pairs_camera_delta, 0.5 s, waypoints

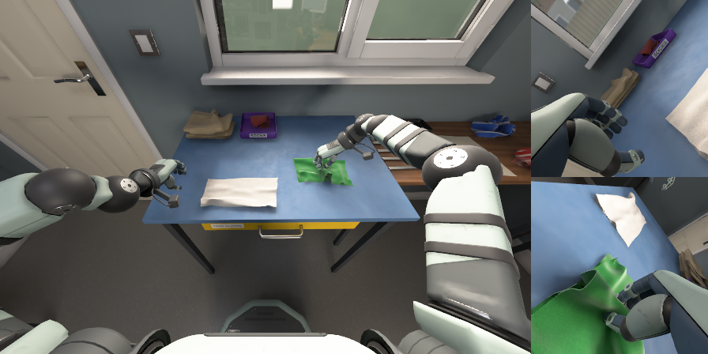R 218 -35 676, 0 66 75, -100 -1 1, 0, tips 14 34 103, 18 47 105, 3 46 105, -10 42 103. L -255 7 530, 3 37 93, -6 93 -37, 34, tips 12 -16 104, 17 -63 105, 4 -63 105, -11 -63 102. Base. Head 0 49. Camera 1327, 0 -66 -75

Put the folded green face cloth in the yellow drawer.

R: position x=+1 y=-72 z=-110 rotation rx=-0.5 ry=+0.4 rz=-0.3 thumb thumb_x=+1 thumb_y=+11 thumb_z=-4 index index_x=-1 index_y=-9 index_z=-3 middle middle_x=+1 middle_y=-4 middle_z=-1 ring ring_x=+0 ring_y=+0 ring_z=+0 | L: position x=+0 y=+0 z=+0 thumb thumb_x=+0 thumb_y=+0 thumb_z=+0 index index_x=+0 index_y=+0 index_z=+0 middle middle_x=+0 middle_y=+0 middle_z=+0 ring ring_x=+0 ring_y=+0 ring_z=+0 | base forward=+0 left=+0 turn_left=+0.0
